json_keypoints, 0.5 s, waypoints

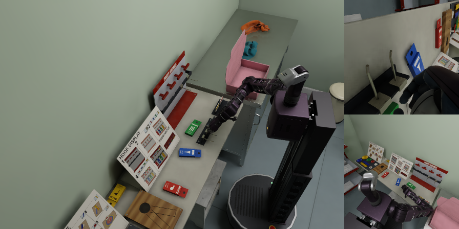R 446 -100 78, 60 -35 -72, 25 94 -25, 2, tips 15 28 91, 15 51 91, 5 36 62, -8 34 55, -18 32 50. Base. Camera 328 1053 1527, 20 -63 -75, -97 -22 -6
{"arm": {"points": [373.9, -57.8, 164.1, 443.4, -110.4, 80.9, 448.9, -89.5, 75.3], "thumb": [14.6, 28.5, 90.8], "index": [15.0, 50.7, 91.5], "middle": [4.9, 36.1, 62.2], "ring": [-8.2, 33.7, 55.2], "little": [-17.9, 32.4, 50.1]}, "base": [0.0, 0.0, 0.000]}

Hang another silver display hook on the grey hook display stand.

{"arm": {"points": [380.9, -56.3, 116.6, 450.0, -108.4, 32.8, 455.3, -87.5, 27.1], "thumb": [14.6, 28.3, 90.9], "index": [14.9, 50.5, 91.4], "middle": [5.3, 36.3, 61.7], "ring": [-8.3, 33.6, 55.2], "little": [-17.7, 32.5, 50.2]}}
